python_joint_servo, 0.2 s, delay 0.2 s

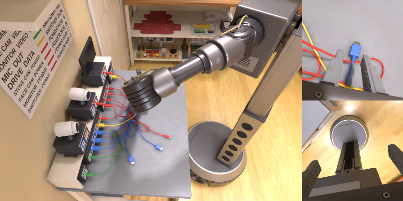R joints 141 23 -80 131 -74 54 -149, 293 -119 512, 0 0 -100, 0 -100 0, 110. L joints 76 68 -120 108 -14 3 -122, 452 325 71, 31 -58 -75, -88 -47 0, 29. Torso joints 891. Base. Camera -53 916 924, 39 -50 -78, -80 -60 -1
right.servo_j([2.455, 0.400, -1.391, 2.288, -1.296, 0.935, -2.604])
right.gripper.move(0.110)
left.servo_j([1.320, 1.193, -2.090, 1.891, -0.241, 0.059, -2.125])
left.gripper.move(0.029)
torso.move(0.891)
base.move(0.000, 0.000, 0.000)

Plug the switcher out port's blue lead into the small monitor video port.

right.servo_j([2.454, 0.400, -1.390, 2.290, -1.295, 0.935, -2.601])
left.servo_j([1.312, 1.144, -2.144, 1.830, -0.209, 0.128, -2.198])
